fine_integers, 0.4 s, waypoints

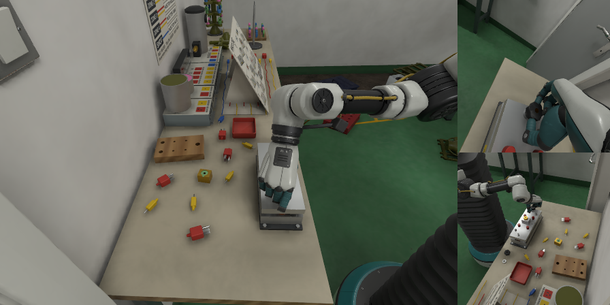R 481 -300 83, 0 -1 -100, 58 81 -1, 15, tips 17 26 106, 18 67 108, 7 44 65, -10 41 57, -21 40 52. Base. Camera 696 -2 550, -22 -71 -67, -94 33 -4
48100,-29976,8291,9566,29897,-116,1487,1722,2582,10614,1752,6734,10756,651,4404,6462,-956,4121,5731,-2114,4022,5236,0,0,0

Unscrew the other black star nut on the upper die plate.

48205,-29653,8405,1139,31378,-8,1283,1737,2529,10626,1751,6685,10764,650,4402,6364,-968,4097,5757,-2091,4063,5173,-5,-3,0
